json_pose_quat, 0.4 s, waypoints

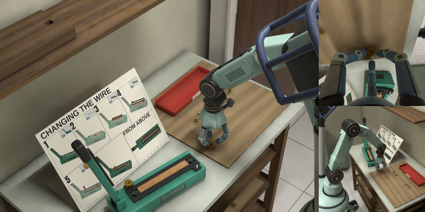R 392 33 52, 0 -1 -100, -80 60 -1, 26, tips 0 -23 145, 18 10 145, -17 10 145. Base. Camera -242 953 1214, 51 -54 -67, -75 -66 -4
{"arm": {"position": [0.392, 0.033, 0.052], "rotation": [0.000, -0.449, 0.894, -0.003], "gripper": 0.026, "thumb": [0.000, -0.023, 0.145], "index": [0.018, 0.010, 0.145], "middle": [-0.017, 0.010, 0.145]}, "base": [0.000, 0.000, 0.000]}

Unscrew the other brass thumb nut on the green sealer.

{"arm": {"position": [0.403, 0.082, 0.119], "rotation": [0.002, -0.288, 0.958, 0.000], "gripper": 0.035, "thumb": [0.000, -0.026, 0.146], "index": [0.023, 0.013, 0.147], "middle": [-0.022, 0.013, 0.147]}}
